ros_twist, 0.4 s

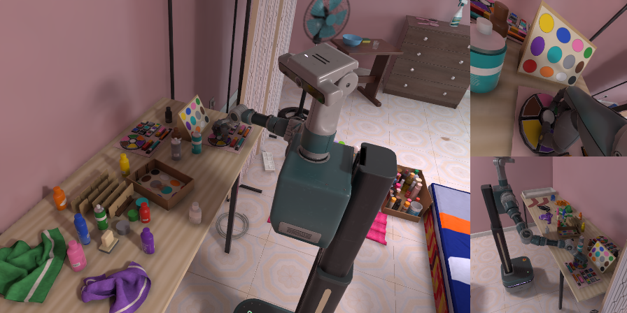R 511 -629 13, 0 0 -100, 87 -49 0, 13, tips 17 27 107, 18 66 108, 6 44 64, -10 42 57, -22 41 52. Base. Camera 56 688 988, 21 -76 -61, -94 -33 9

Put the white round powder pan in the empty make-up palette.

twist: {linear: {x: -0.002, y: 0.000, z: 0.000}, angular: {x: 0.00, y: 0.00, z: 0.00}}
gripper: {position: 0.015}
thumb: {thumb_x: 0.001, thumb_y: -0.011, thumb_z: 0.004}
index: {index_x: 0.000, index_y: 0.012, index_z: 0.003}
middle: {middle_x: 0.000, middle_y: 0.000, middle_z: 0.000}
ring: {ring_x: 0.000, ring_y: 0.000, ring_z: 0.000}
little: {little_x: 0.000, little_y: 0.000, little_z: 0.000}
cmd_vel: {linear: {x: 0.000, y: 0.000}, angular: {z: 0.000}}
